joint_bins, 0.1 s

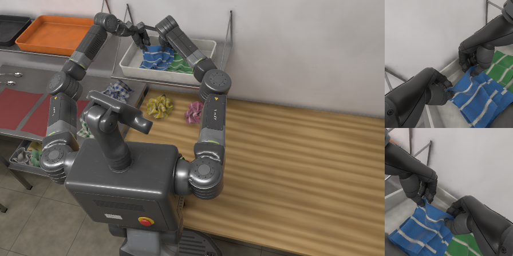R joints 95 1 -72 48 64 -69 47, 661 59 418, 1 24 -97, 100 8 3, 0, tips 18 46 122, 21 61 126, 4 59 125, -12 52 121, -27 56 109. L joints 91 24 -65 50 84 -70 7, 670 146 418, -6 -24 -97, -93 36 -3, 0, tips 17 -44 124, 22 -59 127, 4 -56 126, -12 -49 122, -28 -51 109. Torso joints 388. Base. Camera -437 -342 1293, 60 18 -78, 17 -98 -10

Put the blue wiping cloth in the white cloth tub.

127 126 129 122 129 129 124 0 128 128 128 128 128 128 128 128 128 128 128 128 128 128 128 126 127 128 126 128 130 126 0 128 128 128 128 128 128 128 128 128 128 128 128 128 128 128 128 128 128 128
